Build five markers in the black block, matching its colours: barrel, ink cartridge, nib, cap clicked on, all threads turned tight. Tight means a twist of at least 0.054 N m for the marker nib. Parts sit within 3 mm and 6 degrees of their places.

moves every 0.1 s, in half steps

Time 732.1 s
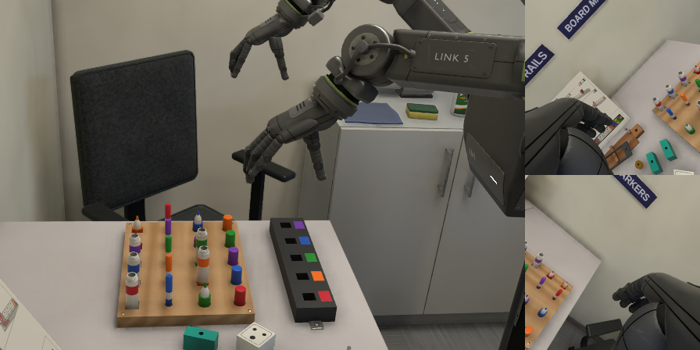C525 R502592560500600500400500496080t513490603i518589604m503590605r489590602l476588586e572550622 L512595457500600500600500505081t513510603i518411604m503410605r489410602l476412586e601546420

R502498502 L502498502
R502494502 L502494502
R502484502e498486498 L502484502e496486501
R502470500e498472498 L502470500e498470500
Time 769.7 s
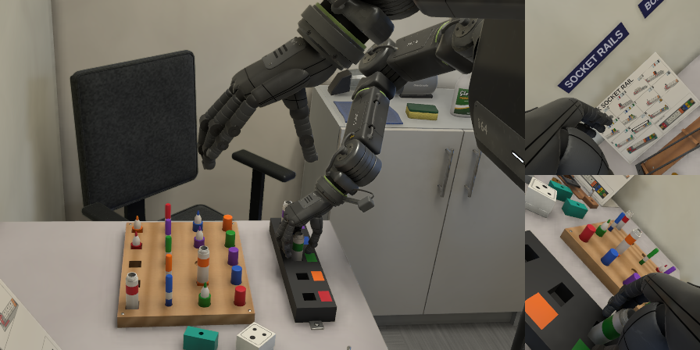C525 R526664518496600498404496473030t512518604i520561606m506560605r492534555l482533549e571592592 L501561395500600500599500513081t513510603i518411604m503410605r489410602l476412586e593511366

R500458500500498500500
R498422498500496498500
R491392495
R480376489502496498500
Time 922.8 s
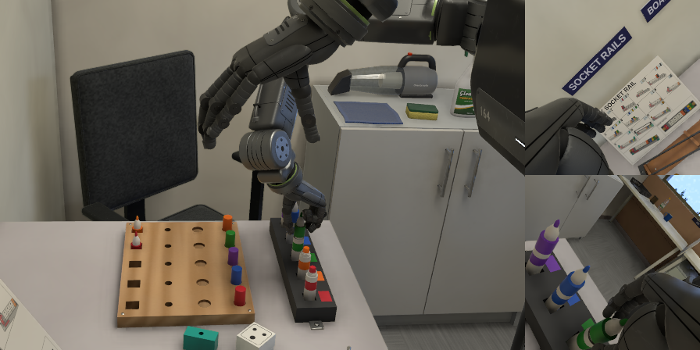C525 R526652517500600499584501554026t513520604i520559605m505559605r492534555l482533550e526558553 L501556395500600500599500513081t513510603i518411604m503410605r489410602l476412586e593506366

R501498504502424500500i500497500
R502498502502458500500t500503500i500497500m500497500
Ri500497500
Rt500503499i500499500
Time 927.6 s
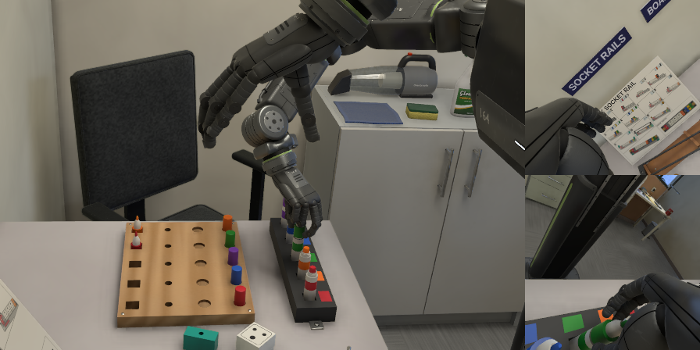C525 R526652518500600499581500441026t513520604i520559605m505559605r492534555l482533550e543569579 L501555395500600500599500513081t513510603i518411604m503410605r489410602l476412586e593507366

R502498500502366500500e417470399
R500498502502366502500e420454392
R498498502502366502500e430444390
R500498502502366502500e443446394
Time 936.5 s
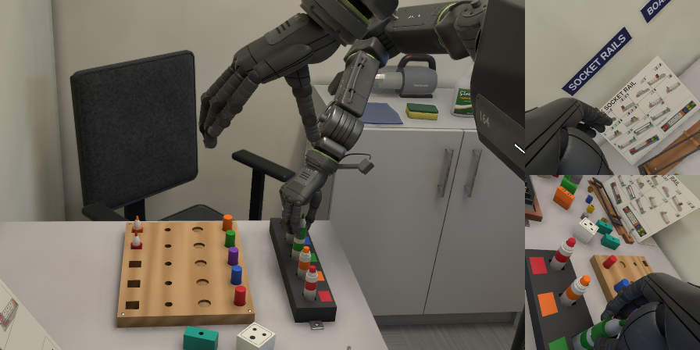C525 R526653518502600501420502441014t513526604i520552604m506552605r492536547l482535543e567576596 L501555395500600500599500513081t513510603i518411604m503410605r489410602l476412586e593508367

R498498498499606506500t500501500i500499500m500499500
R500498498499568504500t500499500i500501500m500501500
R502498498500510502500t500498500i500501500m500502500
R502498500500454502500t500498500i500503500m500503500
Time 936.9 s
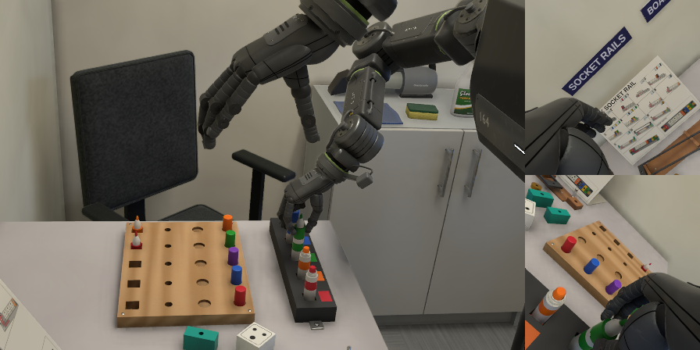C525 R526652518501600500402501482017t513524604i520554605m506553605r492536547l482535543e567584592 L501556395500600500599500513081t513510603i518411604m503410605r489410602l476412586e593508367

R504500499502406500500t500498500i500503500m500503500
R504500501500384500500t500497500i500503500m500503500
R502498502498380500500t500497500i500502500m500504500r500500503l501498502
R500496500496386503500i500502500r500499503l500499502e472444503
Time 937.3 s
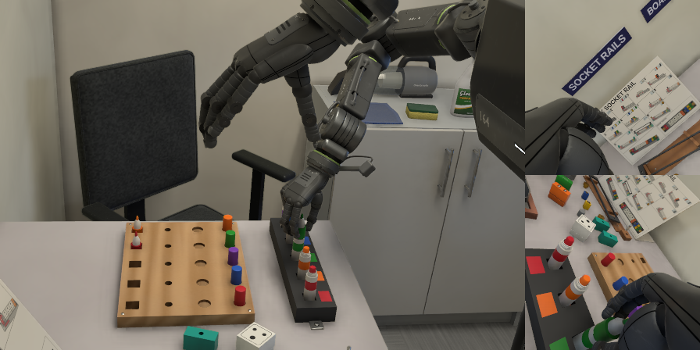C525 R527653518502600501423502436022t513521604i520557605m506557605r492536547l482535543e568575596 L501555395500600500599500513081t513510603i518411604m503410605r489410602l476412586e593508367

R498494500496396503500i500502500r500498506l500498504
R496496501498402502500t500499500r500499503
R496496501498404502500r500500503
R498496498498392500500r500500502l501500501
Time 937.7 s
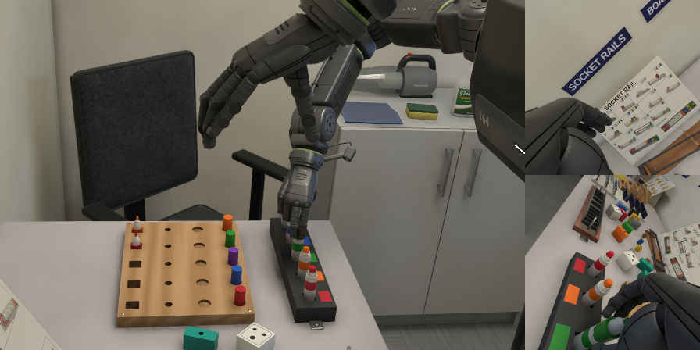C525 R526653518500600501480501402027t513520604i520559605m506559605r492534553l482533547e561569594 L501556395500600500599500513081t513510603i518411604m503410605r489410602l476412586e593508367

R499496496498378500500l501500501
R501494496498366498500r500500502l500500501
R503496495498362498500l500500501e422518434
R504496497500362498500r500500501l500500502e416510423
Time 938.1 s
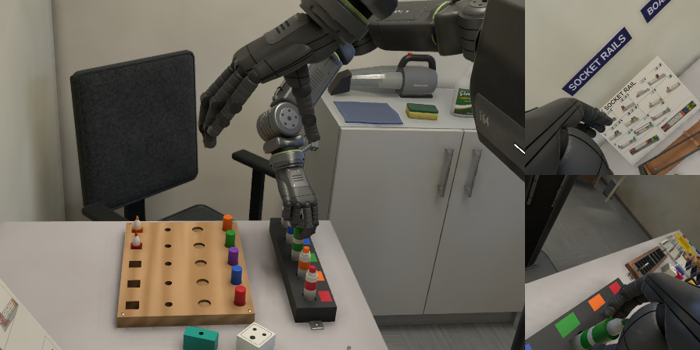C525 R526653518499600500552500414027t512520604i520559605m506559605r492534555l482533548e551571586 L501555395500600500599500513081t513510603i518411604m503410605r489410602l476412586e593508367

R502498498500362498500e414498415
R502498498502362500500e410478404
R502498500502360500500e408458390
R500498502502360502500e412440381
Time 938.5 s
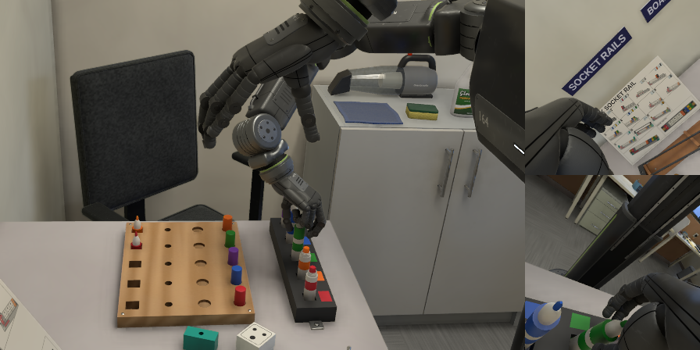C525 R526653517500600499598500478027t512520604i520559605m506559605r492534555l482533550e536569571 L501555395500600500599500513081t513510603i518411604m503410605r489410602l476412586e593508367

R500496502502362502500e427440383
R499496504502362502500e442442388
R501498504504364501500t500502500i500499500m500498500
R501498504504380501500t500505500i500497500m500495500e468456410 Le494502501
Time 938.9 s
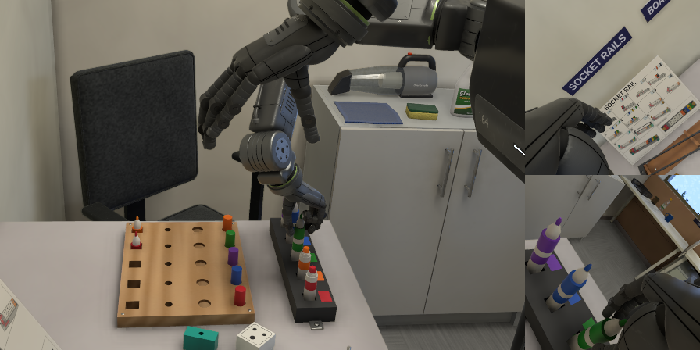C525 R526652517500600499583501556026t513520604i520559605m506559605r492534555l482533550e526559553 L501556395500600500599500513081t513510603i518411604m503410605r489410602l476412586e593508367

R500498502502402502500e478464429
R500498502502438500500t500504500i500497500m500496500
R502500502502468500500i500497500
Ri499500500
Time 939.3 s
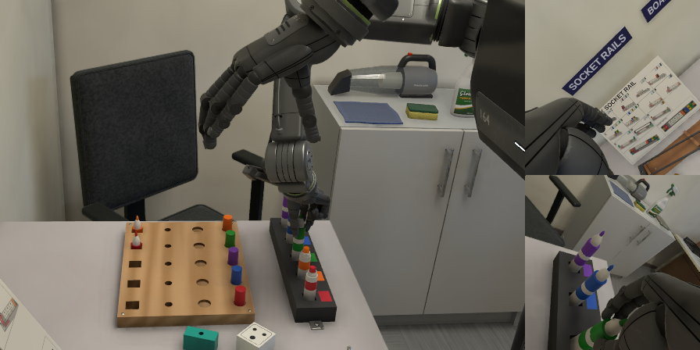C525 R526652517500600500551500586018t513524604i520555605m506554605r492534555l482533550e523554544 L501556395500600500599500513081t513510603i518411604m503410605r489410602l476412586e593507366

Rt500506499i499499500m499497499r500500499l500500499
Rr500500497l501500498
Rt500505499m500497499
Ri500498500m500496499l501500498
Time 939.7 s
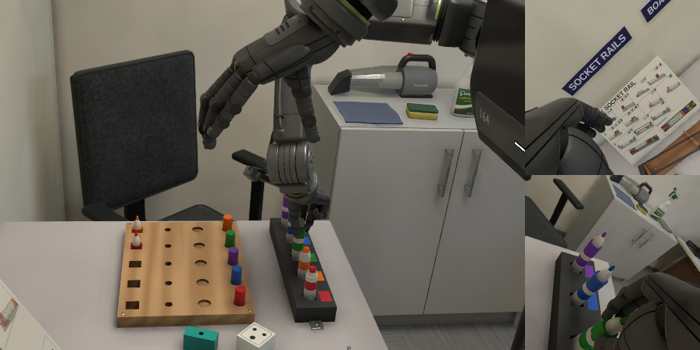C525 R526652517500600500550500587016t513526604i519555605m505554605r492534553l483533548e523554544 L501556395500600500599500513081t513510603i518411604m503410605r489410602l476412586e593507366

R502498502500512500500t500508498i500495499m500494498r500500498l500500498
R502498502500534500500t501511497i500494499m500493498r500500498l500500498
R500500502500564500500t501511496r500500498l500500498e507512529
R500500502498594500500r500500498l500500498
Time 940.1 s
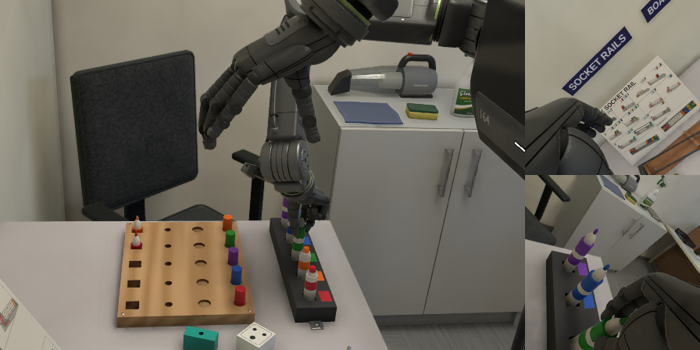C525 R526652517500600500563500577014t513527604i520553605m505553605r492534551l482533546e524555546 L501556395500600500599500513081t513510603i518411604m503410605r489410602l476412586e593507366

R502500502498616500500t500508498i499497499m500495498r500500498e518514560
R503500504500628500500r500500498l500501498
R502500502500632500500i499496499
R502500502500632500500t501509497r499501499e550530601
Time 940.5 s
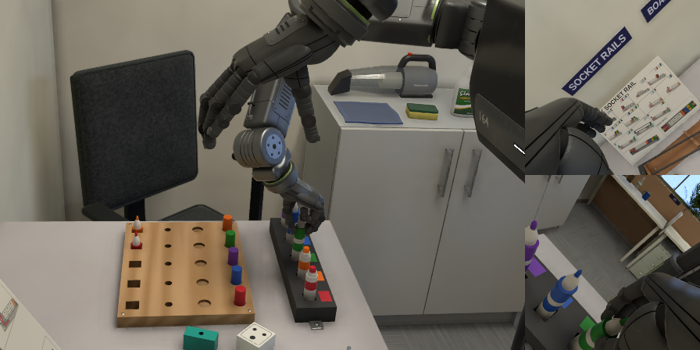C525 R526652517500600500599500517014t512526604i519553605m506553605r492534549l482534544e528558558 L501555395500600500599500513081t513510603i518411604m503410605r489410602l476412586e593508366

R502500502498632500500t502508498i500498500l500501499e563542609
R500500502498632500500t501506499m500496499l500501500e579542614
R501498504498634500500r500501500
R501500504500634500500t501505499i500499499m500497499r500501501l500500501
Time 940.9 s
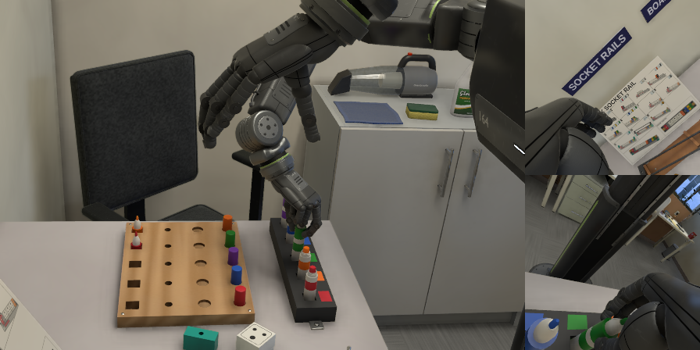C525 R526652517500600500587500451015t512526605i520553605m506553605r491535548l482535543e539564576 L501555395500600500599500513081t513510603i518411604m503410605r489410602l476412586e593508366

R502500502500634500500t501504499r500500502l500499502
R502500500500632500500t501503499m499498499
R504500499498626502500i499500500r500499502l501499502e575504560
R502498500498614502500t502504499i499499500r500499502l501500502e565506548
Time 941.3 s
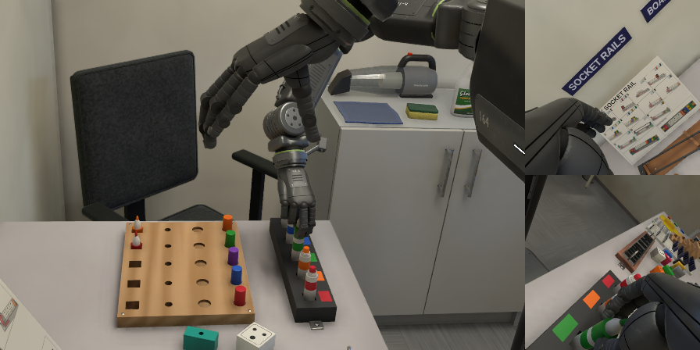C525 R526653518501600502518502402015t512525604i520554605m505553605r491535550l482534545e551564588 L501555395500600500599500513081t513510603i518411604m503410605r489410602l476412586e593508366

R504498499496602503500t502508498i499497500m500496499r500500501e561518538
R505496495496594503500t503512496i499494498m500494498r500501499l500500499e560530532
R507498495496594503500t503513496i499492497r500500498e566548527
R503498495498598502500t504509498i499495498m500497499r500500498l500500498e562558520
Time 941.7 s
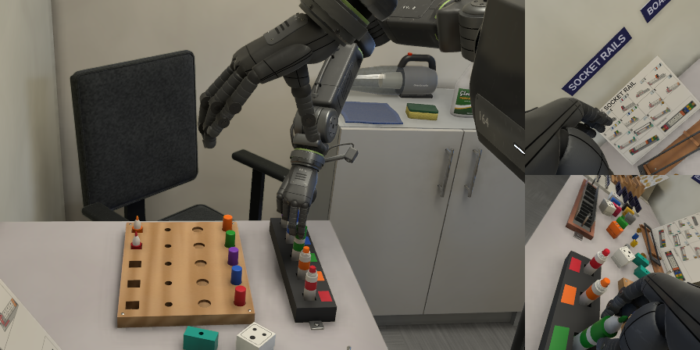C525 R526653518501600501461501408013t510527604i520554605m505551605r492535550l482534546e562569595 L501555395500600500599500513081t513510603i518411604m503410605r489410602l476412586e593508367

R502496498498608502500t506508498i499495499r500501498l500501498
R500496500499620504500r500501498
R498494498499614506500t507507498
R497494496499598506500t505505499i499496499m500498499
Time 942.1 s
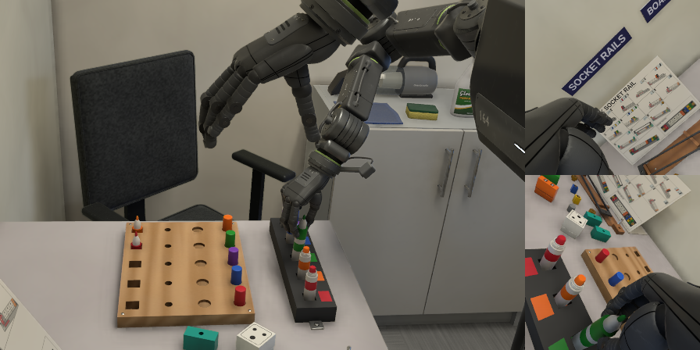C525 R526653518502600501413502450011t512528604i520555605m505550604r492535548l482535544e568578595 L501555395500600500599500513081t513510603i518411604m503410605r489410602l476412586e593508367

R499496496499576504500t501501500i500498499m500501500
R501496496498560502500t498499500i500501500m500503501r500500501
R501496496500546502500t499499500i500502500m500504501
R501496496500532502500t500498500i500503501
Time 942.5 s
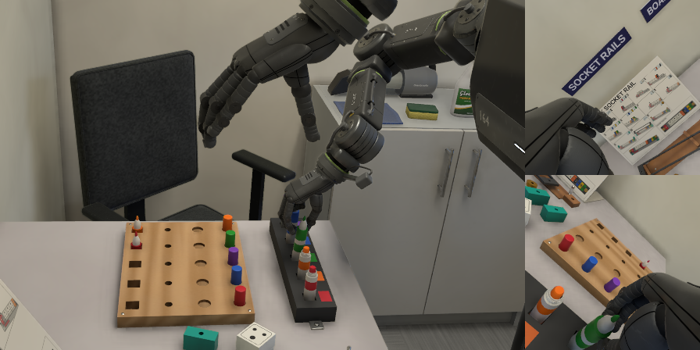C525 R526653518501600499401501485013t510527604i519554605m505551605r492535548l482535544e567585592 L501555395500600500599500513081t513510603i518411604m503410605r489410602l476412586e593508367

R501498496500520502500t501498500i500504500m500503500
Rt502495500i500505500m500505500l500500501
Rt504494500i500503500m500506500r500499502l500500502
Rt504494500r500499504l500500503
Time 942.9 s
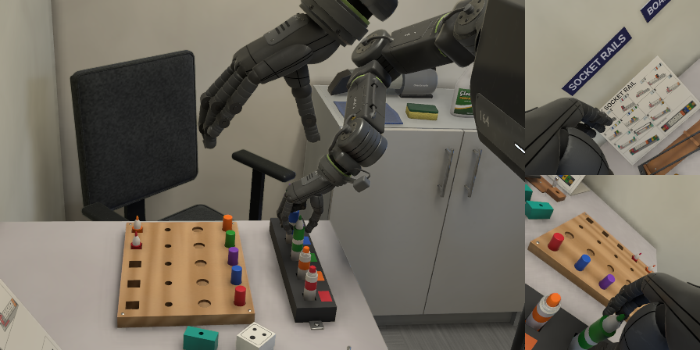C525 R526653518500600499400500497022t510523604i519559605m505556605r492535549l482535544e566588590 L501555395500600500599500513081t513510603i518411604m503410605r489410602l476412586e593508367

Rt502497500r500500503l501498504
Rm500501500r500500503
Rl500500501
Rr500500502l500500502
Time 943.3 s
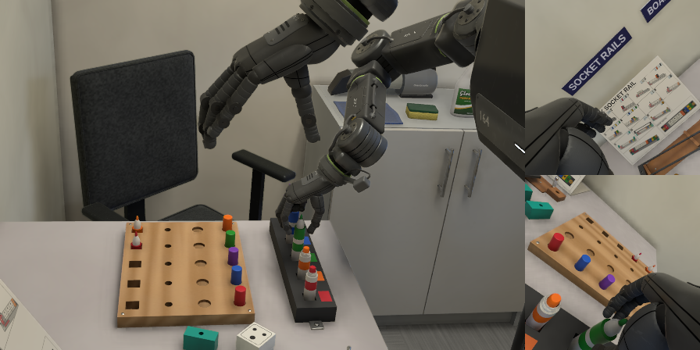C525 R526653518500600499400500497028t512519604i519560605m505559605r492535553l482533548e566588590 L501555395500600500599500513081t513510603i518411604m503410605r489410602l476412586e593508367

hold
Rt500500501r500500501
Rr500499501
hold
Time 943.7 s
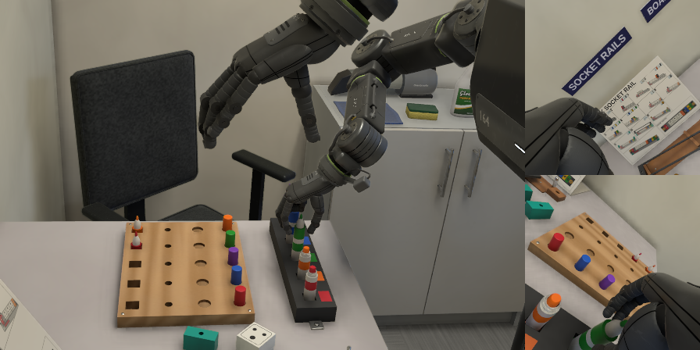C525 R526653518500600499400500497028t512519605i519560605m505559605r492534555l482533550e566588590 L501555395500600500599500513081t513510603i518411604m503410605r489410602l476412586e593508367

hold
hold
hold
hold
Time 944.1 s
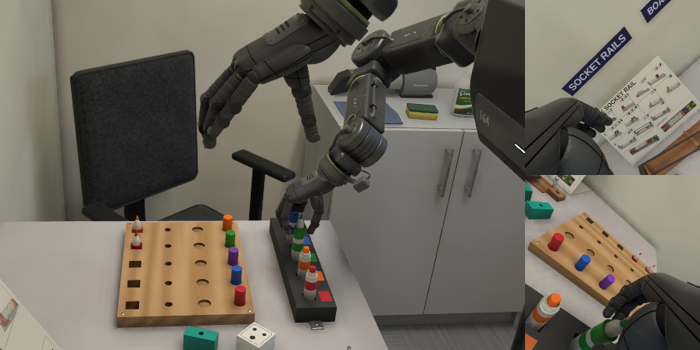C525 R526653518500600499400500497028t512519605i519560605m505559605r492534555l482533550e566588590 L501555395500600500599500513081t513510603i518411604m503410605r489410602l476412586e593508367

hold
hold
R502496500t500502500i501499500
R502482500500502500500t500504499i500499500m500499500
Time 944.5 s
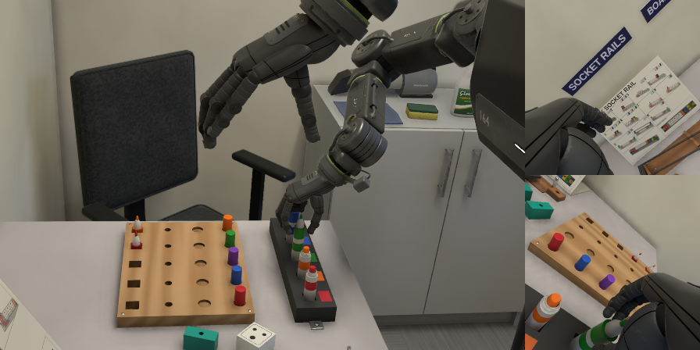C525 R526653518500600499400500497028t512519605i519560605m505559605r492534555l482533550e566588590 L501555395500600500599500513081t513510603i518411604m503410605r489410602l476412586e593508367

R500462502t501510498i500496499m500496499r500500499l500500499
R496428503500504500500t500503500i500499500m500499500r500500501l501500500
R489400504500506500500t501507498i500496499m500497499r500500499l500500499e482456511
R465400510502506500500t500496501i500500501m500500501r500500501l500500501
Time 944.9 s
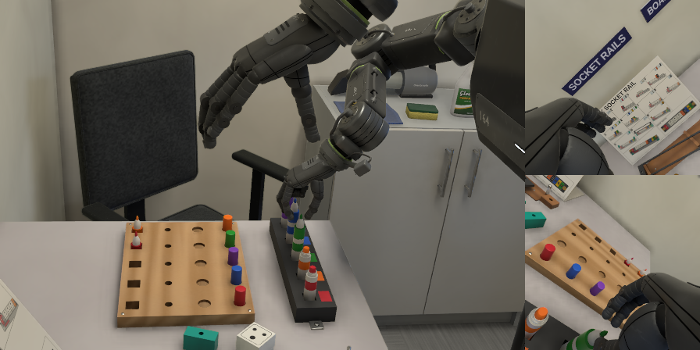C525 R525642518500600499400500499019t513525604i520557605m505557605r492534555l482533549e565584591 L501555395500600500599500513081t513510603i518411604m503410605r489410602l476412586e593508367

R436420517502506500500
R407464524
R387504530500506500500
R378530533
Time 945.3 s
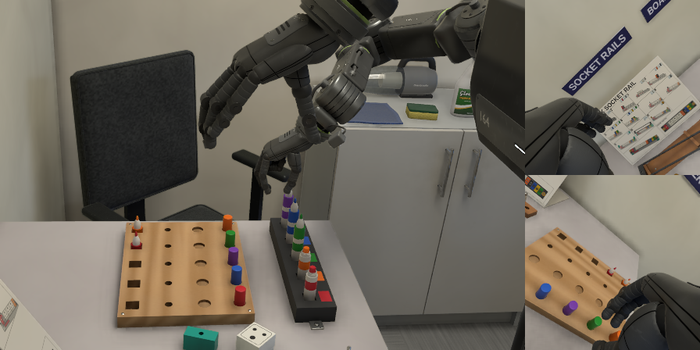C525 R511634521501600500400501502022t513522605i520557606m505557606r492534556l482533550e561579591 L501555395500600500599500513081t513510603i518411604m503410605r489410602l476412586e593508367

R374540534498506502500
R374542536500506502500e462514470
R374542536500506502500
R374542534500506502500
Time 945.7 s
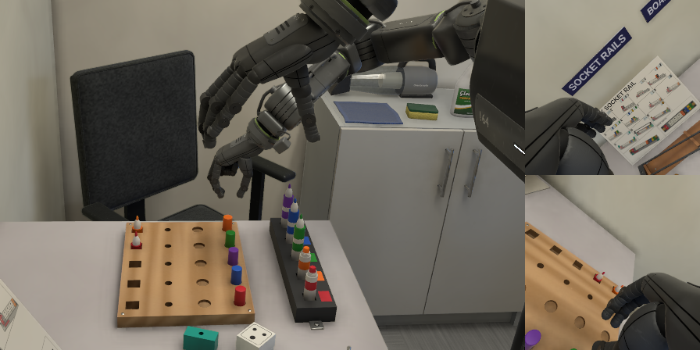C525 R492640526501600500400501505022t513522605i520557606m505557606r492534556l482533550e556581587 L501555395500600500599500513081t513510603i518411604m503410605r489410602l476412586e593508367

R374544534500506502500
R374544534500506502500
R374544534
R374544534501506504500
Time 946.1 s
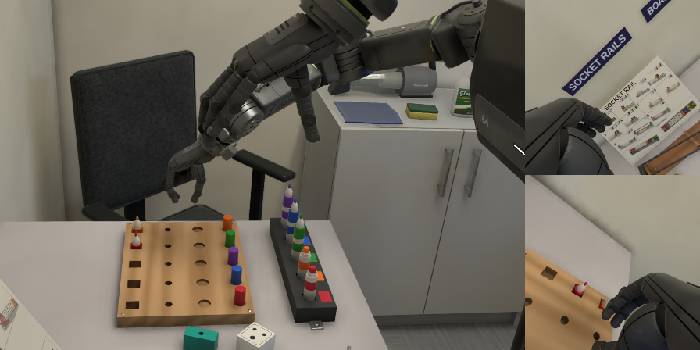C525 R467648532502600499400502509022t513522605i520557606m505557606r492534556l482533550e547585577 L501555395500600500599500513081t513510603i518411604m503410605r489410602l476412586e593508367

R378548533501506504500e437518407
R397566528501506504500
R423584522502506502500
R456584514502506502500
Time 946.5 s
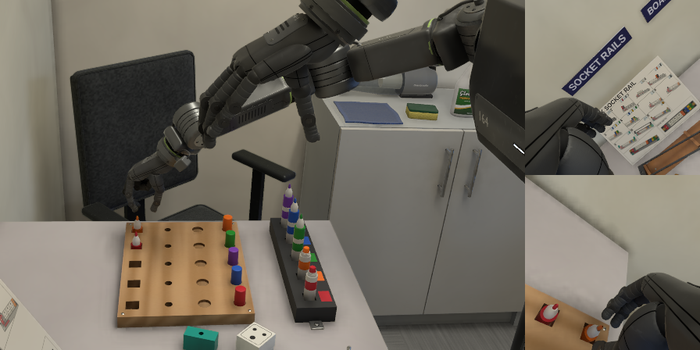C525 R450656537501600499401501512022t513522605i520557606m505557606r492534556l482533550e538589561 L501555395500600500599500513081t513510603i518411604m503410605r489410602l476412586e593508366

R483568507
R499540504503504504500
hold
R504506501
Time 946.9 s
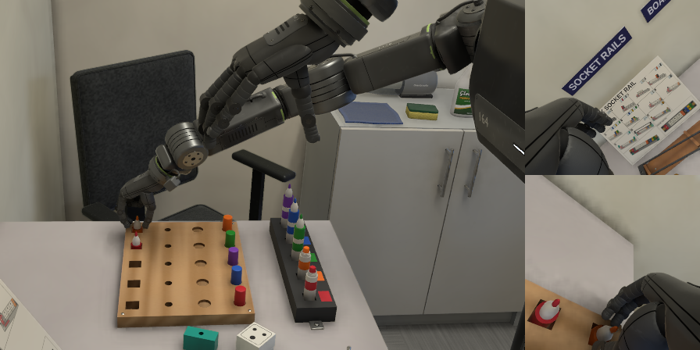C525 R445667538500600500401500514022t513522605i520557606m505557606r492534556l482533550e536592552 L501555395500600500599500513081t513510603i518411604m503410605r489410602l476412586e593508366

hold
hold
hold
hold
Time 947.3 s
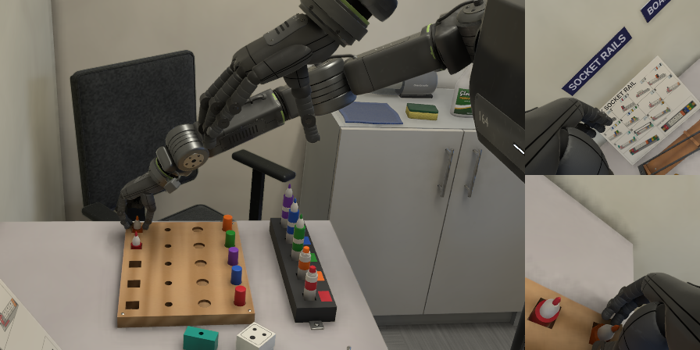C525 R445668538500600500401500515022t513522605i520557606m505557606r492534556l482533550e536593551 L501556395500600500599500513081t513510603i518411604m503410605r489410602l476412586e593508366

hold
R504496499
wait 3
Rt500504500i500495500m500497500
Rt500506500i500493500m500494500
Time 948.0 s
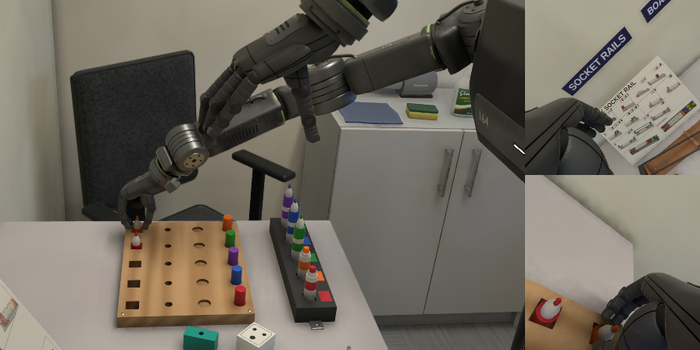C525 R445667538500600500401500515021t513522605i520556606m505556606r492534556l482533550e536593552 L501555395500600500599500513081t513510603i518411604m503410605r489410602l476412586e593508366

Ri500493500
Rt500505500i500493500m500494500
Rt500505500i500493500m500494500
Rt500500499i500492499m500499499
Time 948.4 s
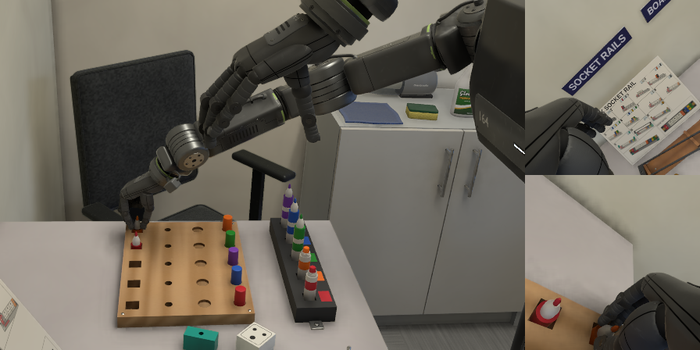C525 R445667538500600500401500515010t513527605i520547607m505550607r492534556l482533550e536593552 L501555395500600500599500513081t513510603i518411604m503410605r489410602l476412586e593508366

Rt500504499i500497499m500498499r500500499l500500499
Rm500498498r500500498
Ri499500499l500500498
R504492499
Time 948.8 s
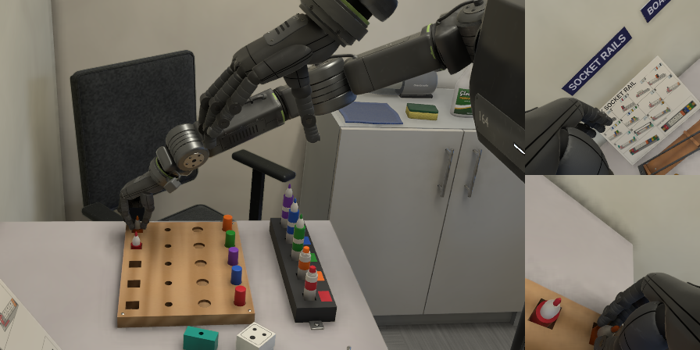C525 R445667538500600500401500515009t512527605i520547606m505551606r492534554l482533549e536593552 L501555395500600500599500513081t513510603i518411604m503410605r489410602l476412586e593508366

R504484499
R504478501
R504476501
hold
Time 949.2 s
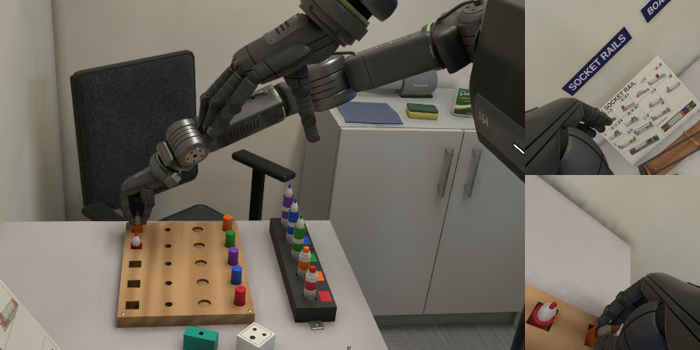C525 R446665538500600500401500515009t512527605i520547606m505551606r492534554l482533548e536592554 L501555395500600500599500513081t513510603i518411604m503410605r489410602l476412586e593508366

R502490500
hold
hold
hold
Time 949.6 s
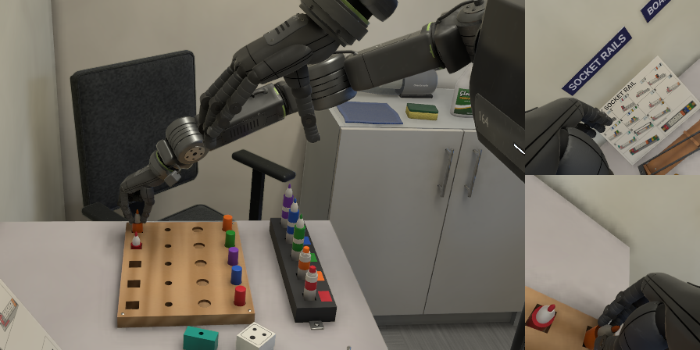C525 R445664538500600500401500515009t512527605i520547606m505551606r492534554l482533548e536591555 L501555395500600500599500513081t513510603i518411604m503410605r489410602l476412586e593508366

R506482499500488500500
R515468495500474500500
R542456485500466500500
R572452471500462500500e537476587
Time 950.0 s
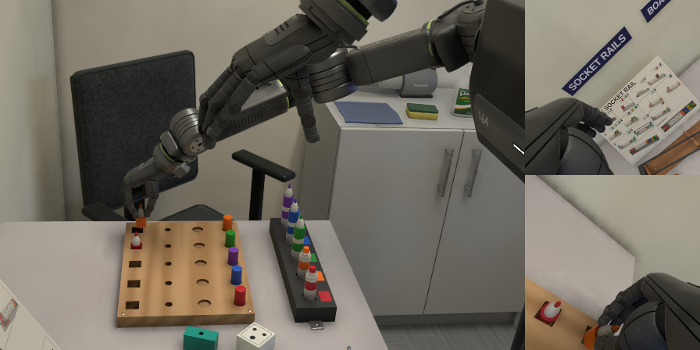C525 R449659536500600500400500501009t512527605i520547606m505551606r492534554l482533548e538590560 L501556395500600500599500513081t513510603i518411604m503410605r489410602l476412586e593508366

R600458458500462500500e549476593
R615466452500462498500e551478585
R623472446500462498500e551482572
R625474446500462498500e547482561
